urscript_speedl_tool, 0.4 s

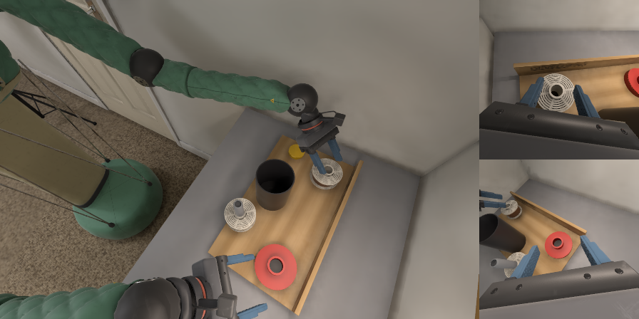R -6 518 2, 71 68 18, 25 0 -97, 80. L 229 611 312, 45 67 -59, -80 0 -61, 58. Camera 719, -6 88 48, 100 6 0

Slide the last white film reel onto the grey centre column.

speedl(in_tool([0.001, -0.001, -0.001, 0.00, 0.00, 0.00]), a=5) # right
rq_move(70) # right
speedl(in_tool([-0.014, 0.000, 0.015, 0.00, 0.02, 0.00]), a=5) # left
rq_move(121) # left
